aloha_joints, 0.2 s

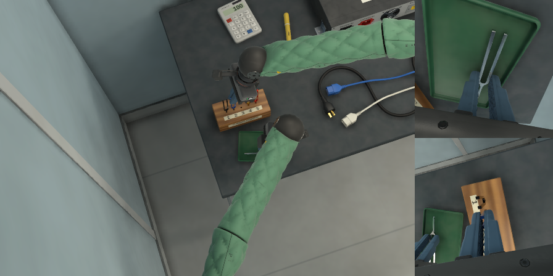R joints -39 132 30 97 -53 53 -20, 836 -404 138, 24 23 -94, 69 -72 0, 4. L joints 94 -6 -92 85 76 -97 118, 701 -325 20, 30 16 -94, -46 89 0, 14. Torso joints 512. Camera 475 179 1757, 22 -26 -94, -89 -45 -8
[1.634, -0.107, -1.614, 1.490, 1.325, -1.690, 2.067, 0.13, -0.678, 2.307, 0.523, 1.692, -0.917, 0.923, -0.357, 0.03, 0.512]

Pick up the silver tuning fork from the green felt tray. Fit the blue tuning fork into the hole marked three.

[1.639, -0.107, -1.607, 1.491, 1.329, -1.696, 2.066, 0.00, -0.673, 2.306, 0.524, 1.692, -0.913, 0.928, -0.358, 0.00, 0.512]
